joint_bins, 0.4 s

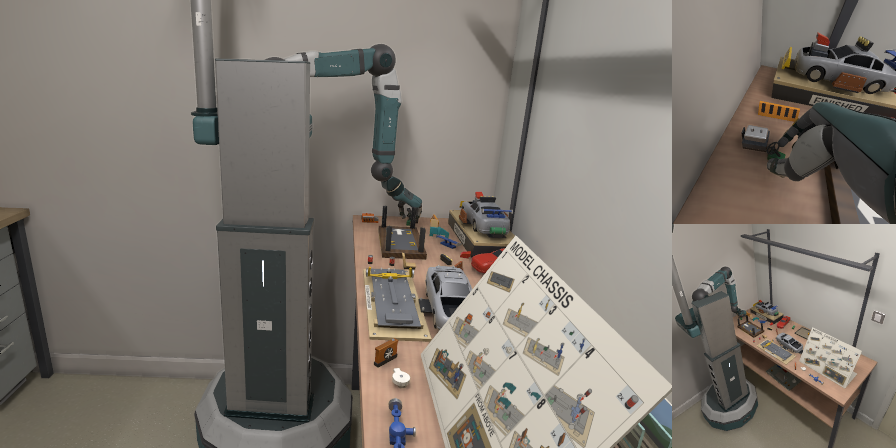R joints 68 74 107 -41 45, 278 -457 32, 46 -1 -89, -23 -97 -11, 12, tips 15 27 124, 16 66 125, 6 44 74. Torso joints 835. Base. Camera -1356 -274 539, 95 5 -32, 6 -100 3

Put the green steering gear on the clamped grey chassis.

128 134 123 127 128 29 127 130 128 128 127 128 128 128 128 128 128 128 128
